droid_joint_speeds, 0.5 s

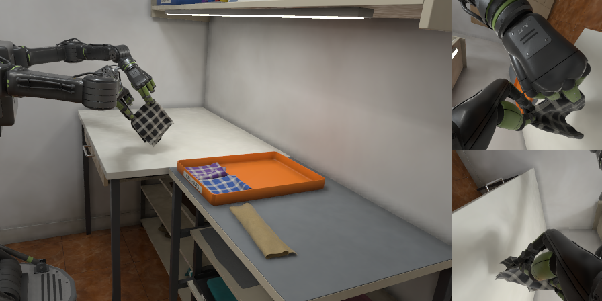R joints 86 30 -89 112 56 -49 -9, 490 34 959, 60 0 -80, -1 100 0, 0, tips 12 37 125, 24 48 125, 6 51 126, -10 43 56, -22 42 51. L joints 95 35 -89 96 87 -46 -38, 566 33 1016, 56 -1 -83, 1 100 0, 0, tips 16 -35 125, 23 -49 125, 8 -50 126, -10 -43 56, -22 -42 51. Torso joints 382. Base. Camera 190 -1460 1318, 42 86 -30, 91 -42 7

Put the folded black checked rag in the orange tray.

[-0.34, 0.02, -0.03, 0.10, -1.08, 0.04, 0.17, 1.00, 0.000, 0.000, 0.000, 0.000, 0.000, 0.000, 0.000, 0.000, 0.000, 0.000, 0.000, 0.000, 0.000, 0.000, 0.000, -0.10, 0.14, -0.07, 0.42, -1.10, 0.26, 0.58, 1.00, 0.000, 0.000, 0.000, 0.000, 0.000, 0.000, 0.000, 0.000, 0.000, 0.000, 0.000, 0.000, 0.000, 0.000, 0.000, 0.005, 0.000, 0.000, 0.000]
